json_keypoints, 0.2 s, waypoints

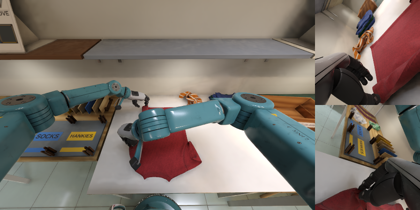R 344 104 927, 0 0 -100, 53 85 -1, 0, tips 15 41 124, 23 52 126, 5 40 122. L 632 99 854, 24 -8 -97, -26 96 -14, 32, tips 15 -23 125, 21 -70 126, 4 -70 125. Base. Head 0 46. Camera 159 0 1339, 70 0 -72, 0 -100 0
{"right": {"points": [344.8, 105.0, 1046.8, 339.0, 96.0, 926.9, 349.6, 112.9, 926.7], "thumb": [14.7, 40.8, 124.1], "index": [22.7, 51.9, 126.2], "middle": [4.6, 39.7, 122.0]}, "left": {"points": [602.7, 108.9, 970.1, 625.0, 123.9, 850.3, 638.4, 74.4, 857.8], "thumb": [15.1, -23.2, 124.6], "index": [21.2, -69.9, 125.6], "middle": [3.9, -70.4, 125.3]}, "base": [0.0, 0.0, 0.000], "head": [-0.001, 0.799]}

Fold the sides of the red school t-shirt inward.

{"right": {"points": [344.8, 104.6, 1047.1, 338.9, 95.8, 927.1, 349.5, 112.8, 927.0], "thumb": [19.0, 71.2, 108.9], "index": [18.2, 28.9, 115.0], "middle": [5.3, 36.1, 119.8]}, "left": {"points": [602.4, 108.8, 970.1, 624.8, 123.8, 850.3, 638.2, 74.1, 857.8], "thumb": [15.2, -23.2, 124.6], "index": [21.3, -69.1, 125.9], "middle": [3.9, -70.5, 125.2]}, "base": [-0.1, 0.0, 0.000], "head": [-0.001, 0.796]}
